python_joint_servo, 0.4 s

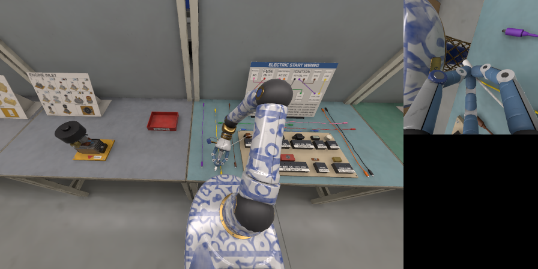R joints 15 49 17 111 6 67 18, 307 65 61, -70 28 -65, 61 -22 -76, 0, tips 0 -6 145, 7 5 143, -7 5 144. Torso joints 575. Base. Head 0 55. Camera 13 151 769, 57 0 -82, 0 -100 0
arm.servo_j([0.254, 0.859, 0.288, 1.944, 0.100, 1.170, 0.311])
arm.gripper.move(0.000)
arm.move_thumb(0.000, -0.006, 0.145)
arm.move_index(0.007, 0.005, 0.143)
arm.move_middle(-0.007, 0.005, 0.144)
torso.move(0.575)
base.move(0.000, 0.000, 0.000)
head.move(0.000, 0.960)

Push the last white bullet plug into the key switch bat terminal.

arm.servo_j([0.479, 0.553, 0.261, 2.150, 0.006, 0.995, 0.017])
arm.move_thumb(0.000, 0.001, 0.141)
arm.move_index(-0.003, 0.001, 0.137)
arm.move_middle(0.004, 0.001, 0.137)
